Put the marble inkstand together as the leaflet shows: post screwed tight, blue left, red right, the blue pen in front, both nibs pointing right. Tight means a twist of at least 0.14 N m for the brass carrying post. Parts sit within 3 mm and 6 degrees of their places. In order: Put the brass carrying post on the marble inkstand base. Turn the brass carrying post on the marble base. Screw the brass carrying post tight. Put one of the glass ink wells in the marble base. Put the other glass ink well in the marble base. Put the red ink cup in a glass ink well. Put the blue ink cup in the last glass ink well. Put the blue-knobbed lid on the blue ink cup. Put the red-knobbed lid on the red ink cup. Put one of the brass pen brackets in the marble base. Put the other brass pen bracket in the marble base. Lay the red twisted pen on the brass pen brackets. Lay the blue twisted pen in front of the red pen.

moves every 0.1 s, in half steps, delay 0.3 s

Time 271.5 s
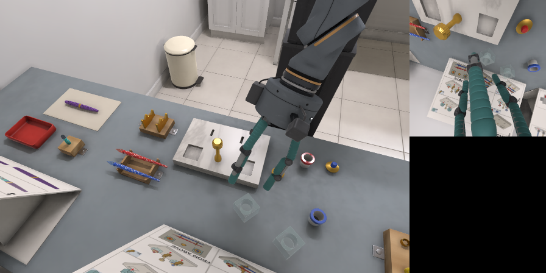C553 R520615306456581462569558543079e555499333

hold
R504504500
hold
hold
hold
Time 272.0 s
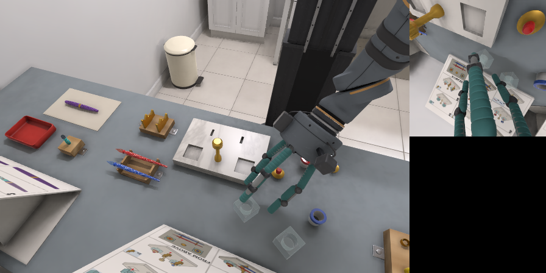C553 R523623302440570461559572537079e567513329

R487514492500500500491
R474526487
R472530485
R476526485
R482520488
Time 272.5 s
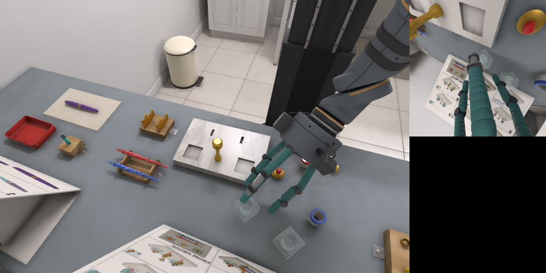C553 R521625301440570461559572537077e565516328

R487514492500500500476
R494508497
hold
R500500500
hold
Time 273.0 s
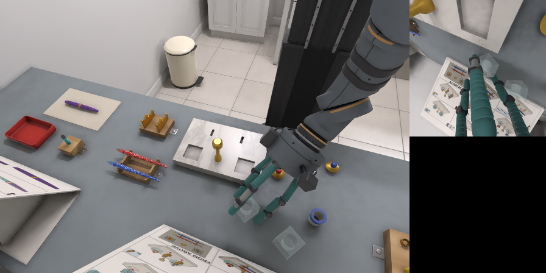C553 R516631297439570461559572537063e560521328

hold
hold
R500500500500500500504
hold
hold
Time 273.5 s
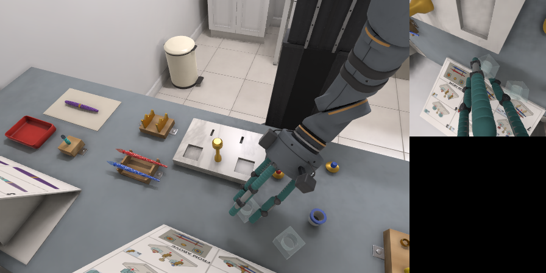C553 R516632297440570461559572537052e560521328

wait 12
R500482502500494500500
R501466506500486500500
R502456516500478500500
R504456532500470500500
R506466546500466500500
R506478552500466500500
R507488556500464500500
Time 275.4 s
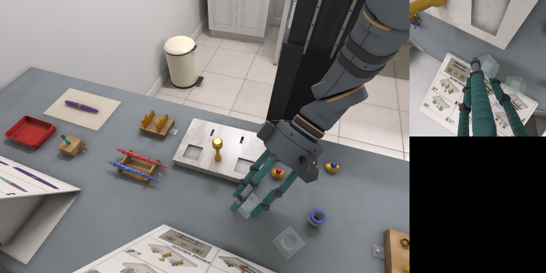C553 R517624300445570454553572545052e556512333

R509496559500464500500
R509506559500464498500
R509512555500466498500
R507518543500472500500
R505518528500480500500
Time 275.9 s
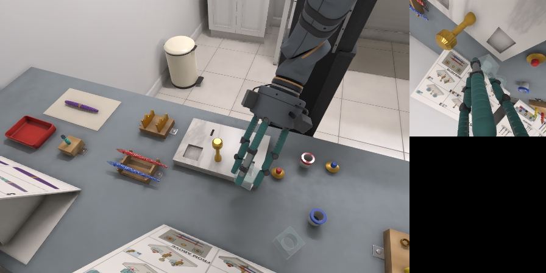C553 R518620315463570439536572560052e542512345

R502512514500490500500
R500504504500496500500
R500500500
hold
hold
